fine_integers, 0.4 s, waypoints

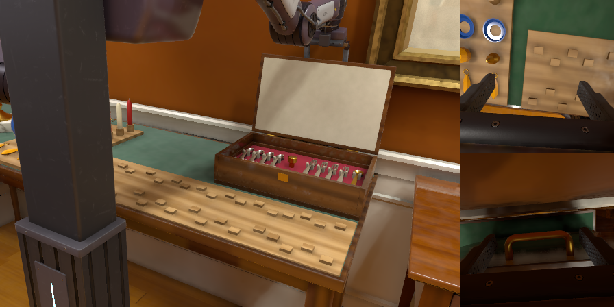R 740 -241 345, 24 0 -97, 0 -100 0, 110. L 296 362 205, 14 5 -99, 3 -100 -5, 110. Base. Camera -523 -509 495, 84 40 -36, 44 -89 5
74001,-24082,34475,31155,-72,3767,11000,29563,36247,20513,-30839,-404,-2217,11000,0,0,0

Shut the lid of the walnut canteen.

74004,-24073,34079,31156,-66,3683,6049,29518,36279,20506,-30835,-404,-2218,11000,9,63,2
